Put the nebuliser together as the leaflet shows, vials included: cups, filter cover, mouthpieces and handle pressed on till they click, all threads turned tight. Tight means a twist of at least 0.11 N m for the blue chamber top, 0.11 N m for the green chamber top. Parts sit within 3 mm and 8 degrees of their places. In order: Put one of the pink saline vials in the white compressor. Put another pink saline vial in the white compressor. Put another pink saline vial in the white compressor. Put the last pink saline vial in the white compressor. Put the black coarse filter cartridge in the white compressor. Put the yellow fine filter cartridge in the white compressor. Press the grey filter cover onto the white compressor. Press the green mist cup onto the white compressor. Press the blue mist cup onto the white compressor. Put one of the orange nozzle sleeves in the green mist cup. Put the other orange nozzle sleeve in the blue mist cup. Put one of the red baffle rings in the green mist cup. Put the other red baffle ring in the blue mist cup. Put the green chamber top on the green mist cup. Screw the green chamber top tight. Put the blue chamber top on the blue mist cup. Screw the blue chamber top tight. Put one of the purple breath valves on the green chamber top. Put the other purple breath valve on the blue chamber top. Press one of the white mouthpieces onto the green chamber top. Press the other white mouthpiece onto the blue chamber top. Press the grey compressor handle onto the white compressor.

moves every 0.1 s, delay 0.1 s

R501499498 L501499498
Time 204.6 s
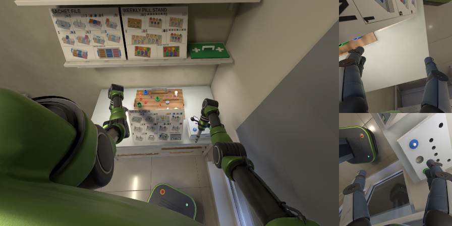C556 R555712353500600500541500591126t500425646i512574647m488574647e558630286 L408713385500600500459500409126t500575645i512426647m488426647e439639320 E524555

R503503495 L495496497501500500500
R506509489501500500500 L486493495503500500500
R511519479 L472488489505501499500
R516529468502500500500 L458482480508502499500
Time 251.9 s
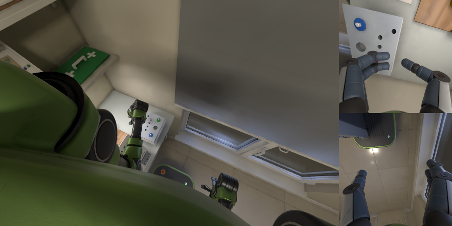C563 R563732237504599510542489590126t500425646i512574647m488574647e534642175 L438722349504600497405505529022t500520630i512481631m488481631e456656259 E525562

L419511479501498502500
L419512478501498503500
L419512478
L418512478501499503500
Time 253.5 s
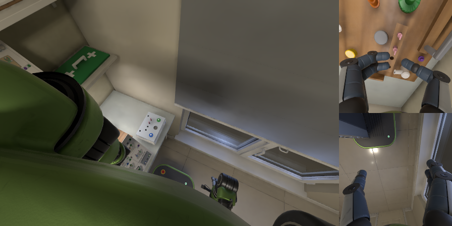C563 R563732237505599510542489590126t500425646i512574647m488574647e535642175 L353740327500600500403500525022t500520630i512481631m488481631e438654279 E525562

hold
hold
hold
hold
hold
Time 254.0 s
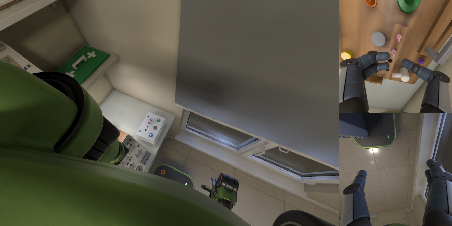C563 R563732237505599510542489590126t500425646i512574647m488574647e535642175 L353742327500600500403500525022t500520630i512481631m488481631e438654280 E525562

L501500500
hold
L501499501
hold
L501499500
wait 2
L501507499
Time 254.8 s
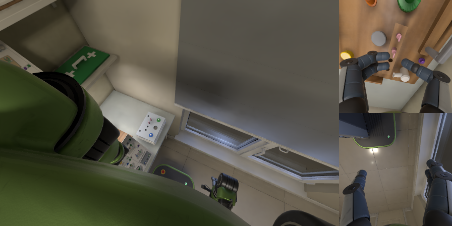C563 R563732237505599510542489590126t500425646i512574647m488574647e535642175 L353742328500600500403500525022t500520630i512481631m488481631e438654280 E525562

L501515499
L500523499
L500526500500500500500
L500525500
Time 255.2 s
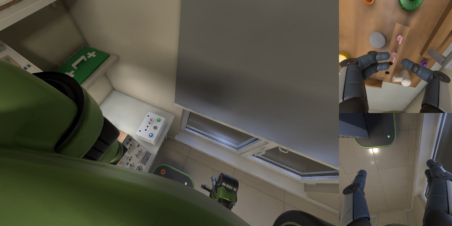C563 R563732237505599510542489590126t500425646i512574647m488574647e535642175 L353748327500600500403500525022t500520630i512481631m488481631e435653282 E525562

L501520500
L501512500
L501506499
hold
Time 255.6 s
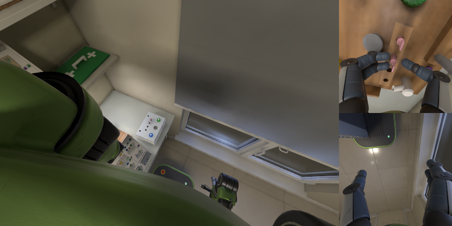C563 R563732237505599510542489590126t500425646i512574647m488574647e535642175 L353754327500600500403500525022t500520630i512481631m488481631e432652283 E525562

Lt500495500i500504500m500504500
Li500505500m500505500
Lt500495500i500505500m500505500
Lt500495500i500505500m500505500
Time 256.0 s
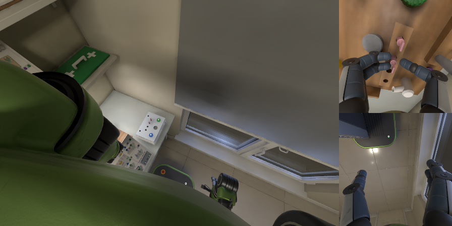C563 R563732237505599510542489590126t500425646i512574647m488574647e535642175 L353754327500600500403500525013t500516630i512485631m488485631e431652284 E525562

Lt500495500i500505500m500505500
Lt500495500i500505500m500505500
Lt500495500i500505500m500505500
Lt500495500i500505500m500505500
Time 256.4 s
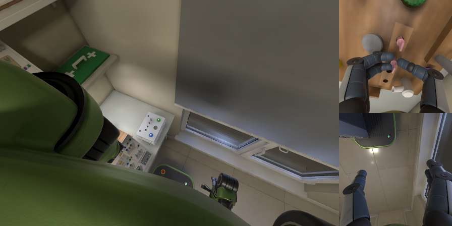C563 R563732237505599510542489590126t500425646i512574647m488574647e535642175 L353754327500600500403500525003t500510630i512490631m488490631e432652284 E525562

Lt500500499i500500499m500505500
Lt500498498i500502499m500501499
Li500502498
Lt500496498m500501498
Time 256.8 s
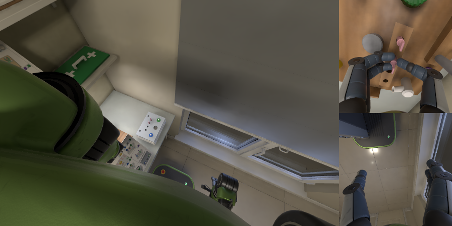C563 R563732237505599510542489590126t500425646i512574647m488574647e535642175 L353754327500600500403500525001t500510630i512491631m488492631e432652284 E525562

hold
hold
L501490500
L501480500
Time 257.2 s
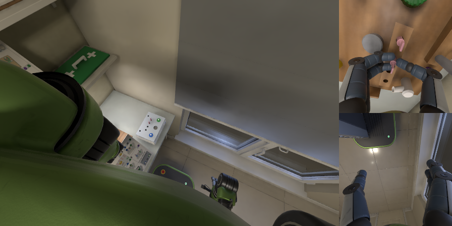C563 R563732237505599510542489590126t500425646i512574647m488574647e535642175 L353754327500600500403500525000t500509629i512491631m488492631e432652283 E525562

L502466501
L506458503
L516458512
L530465521
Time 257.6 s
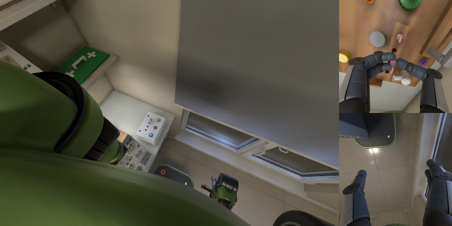C563 R563732237505599510542489590126t500425646i512574647m488574647e535642175 L354742329500600500403499525000t500509629i512491631m488492630e438654280 E525562

L547474532
L561480540500499500500
L571484542
L577485540500498500500
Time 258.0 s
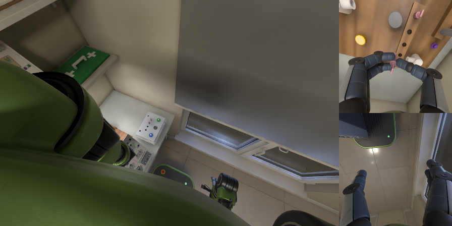C563 R563732237505599510542489590126t500425646i512574647m488574647e535642175 L371735340499600500403499524000t500509629i512491631m488492630e447656277 E525562

L580485535
L583485530
L585485523500498499500
L586485517
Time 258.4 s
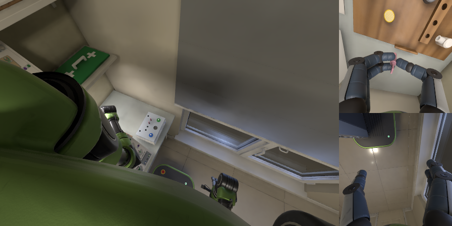C563 R563732237505599510542489590126t500425646i512574647m488574647e535642175 L397730351499600500403499522000t500509629i512491631m488492630e454657272 E525562

L587485510501498499500
L588486504
L588486497500498499500
L586487493
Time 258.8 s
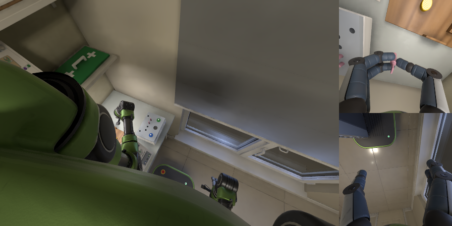C563 R563732237505599510542489590126t500425646i512574647m488574647e534642175 L425725353498600501402498521000t500509629i512491631m488492631e456657265 E525562

L580488488
L572491486
L559500485
L546509488
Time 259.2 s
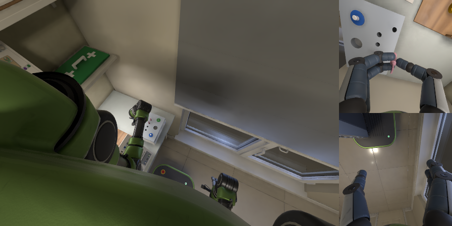C563 R563732237505599510542489590126t500425646i512574647m488574647e534642175 L449722349498600501402498520000t500509629i512491631m488492631e454657261 E525562

L529519491
L516524495
L507524497
L503520499
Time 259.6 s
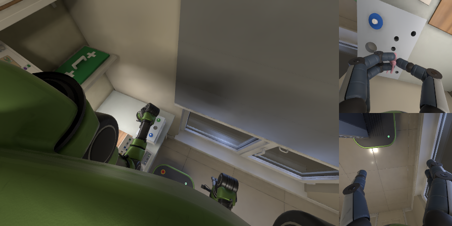C563 R563732237504599510542489590126t500425646i512574647m488574647e534642175 L457729347499600500402499520000t500509629i512491631m488492631e454657261 E525562

L501513500
L500507500
hold
hold
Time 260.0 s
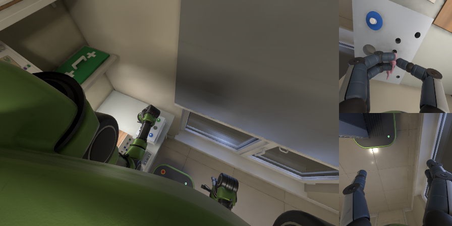C563 R563732237504599510542489590126t500425646i512574647m488574647e534642175 L457732347499600500402499520000t500509629i512491631m488492631e454657262 E525562

hold
hold
hold
L499500499
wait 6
L500500499500498499500
L500501499500496498500
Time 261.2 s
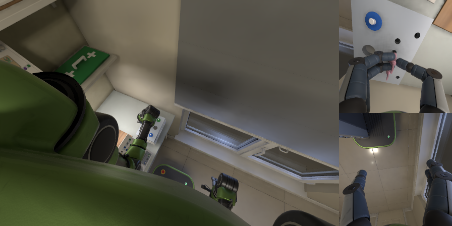C563 R563732237504599510542489590126t500425646i512574647m488574647e534642175 L457732347500600500402500519000t500509629i512491631m488492631e454657262 E525562

L499502499500495497500
L499502499500495496500
L499503499
L500504499500498498500
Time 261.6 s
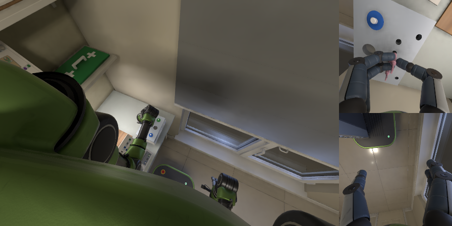C563 R563732237504599510542489590126t500425646i512574647m488574647e534642175 L456733347503600500401503514000t500509629i512491631m488492631e454657262 E525562

L500506499
L500506500
L500507500
L500507500
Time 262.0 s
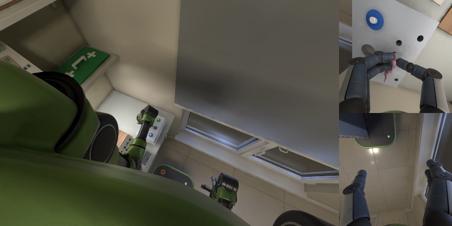C563 R563732237504599510542489590126t500425646i512574647m488574647e534642175 L457735347504600500401504513000t500509629i512491631m488492631e454657263 E525562

L500507499
L500506499
L500506499
L500506499
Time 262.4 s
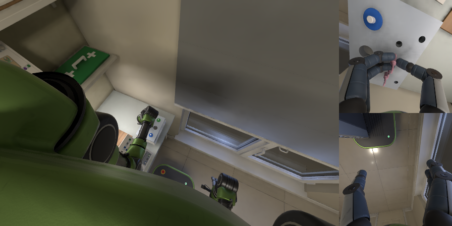C563 R563732237504599510542489590126t500425646i512574647m488574647e534642175 L457737347504600500401504513000t500509629i512491631m488492631e454657263 E525562

L500506500
L500505500
L500505500
L500504499
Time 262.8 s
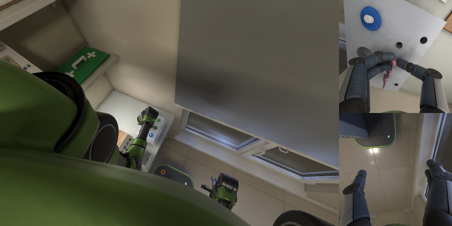C563 R563732237504599510542489590126t500425646i512574647m488574647e534642175 L457739347504600500401504513000t500509629i512491631m488492631e455657264 E525562

hold
hold
L500500500
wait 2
L500501500t500498499m500501499
L500503500t500502500i500499500m500498500
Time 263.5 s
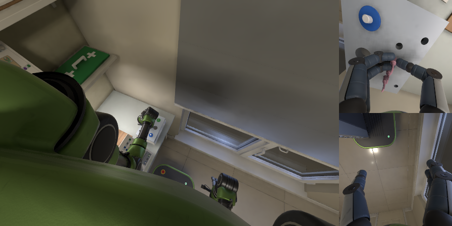C563 R563732237504599510542489590126t500425646i512574647m488574647e534642175 L457740347504600500401504513000t500509629i512491631m488492631e455657264 E525562

L500504499t500505500i500496500m500495500
L500504499t500507500i500495500m500494500
L500502499t500507501i500495500
L499500499t500507502i500496500m500496500
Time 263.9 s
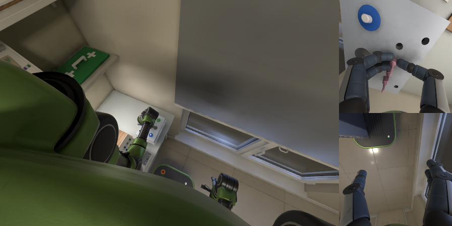C562 R563732237504599510542489590126t500425646i512574647m488574647e534642175 L457741347504600500401504513007t500511627i512488630m488487630e455657265 E525562

L499499499t500506503i500498500m500499500
Lt500506502
Lt500505502
Lt500504502
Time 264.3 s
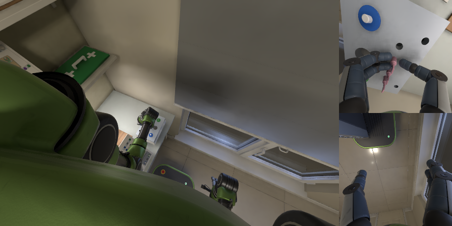C563 R563732237504599510542489590126t500425646i512574647m488574647e534642175 L457740347504600500401504513014t500516629i512485630m488485630e455657264 E525562

hold
Lt500502502
L500496500t500501502
L500487499
L499472500t500506501i500496500m500496500
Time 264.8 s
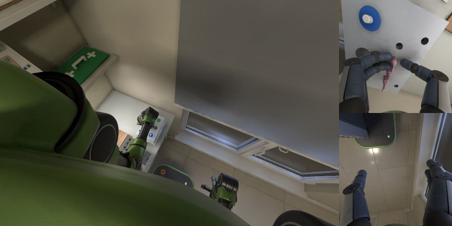C563 R563732237504599510542489590126t500425646i512574647m488574647e534642175 L457739347504600500401504513016t500518631i512485630m488485630e454657264 E525562

L498457499t500503499
L491446497t500501499
L478441493
L463441489
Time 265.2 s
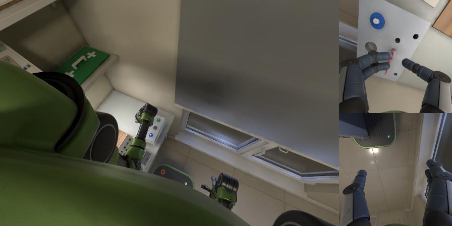C563 R563732237504599510542489590126t500425646i512574647m488574647e534642175 L454724346504600501401504514022t500521630i512481631m488482630e454656259 E525562

L449446486
L441457484499501501500
L436473482499502501500
L432491481500503502500
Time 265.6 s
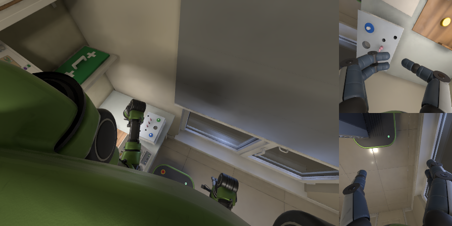C562 R563732237504599510542489590126t500425646i512574647m488574647e534642175 L437709342505600500401505514022t500520630i512481631m488481630e456656253 E525562

L426508479500503502500
L421519479500503503500
L418525477500503503500
L417527477
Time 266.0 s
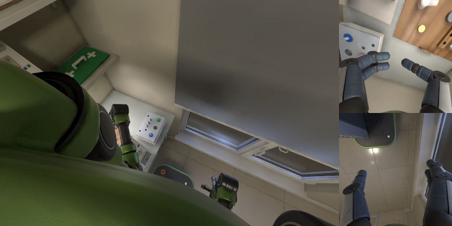C562 R563732237504599510542489590126t500425646i512574647m488574647e534642175 L413713336504600500402504518022t500520630i512481631m488481630e462655254 E525562

L417527477501503503500
L417528477501503503500
L417528476501503503500
L417528476500503503500
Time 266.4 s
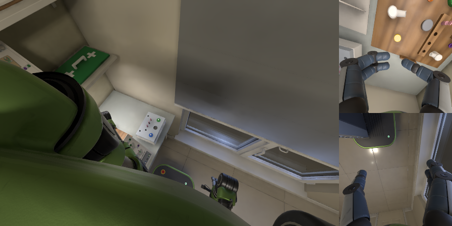C563 R563732237504599510542489590126t500425646i512574647m488574647e534642175 L386722329502600500402502521022t500520630i512481631m488481630e461656262 E525562

L417527477500503503500
L420526478
L426525479500502502500
L438526482
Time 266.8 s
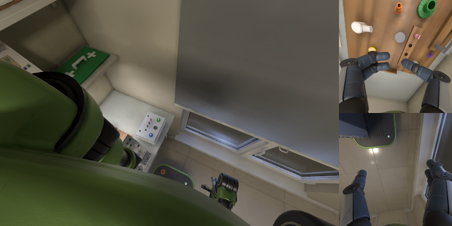C563 R563732237504599510542489590126t500425646i512574647m488574647e535642175 L361730322501600500403501524022t500520630i512481631m488481630e449656272 E525562

L454529486
L470529491
L484526495
L494518497
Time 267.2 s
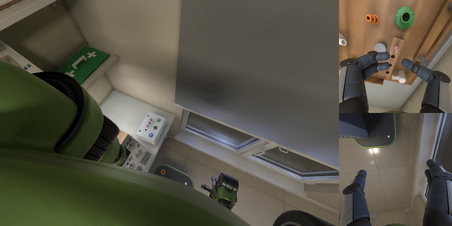C563 R563732237505599510542489590126t500425646i512574647m488574647e535642175 L349739319500600500403500525022t500520630i512481631m488481630e438655277 E525562

L499511498
hold
hold
hold
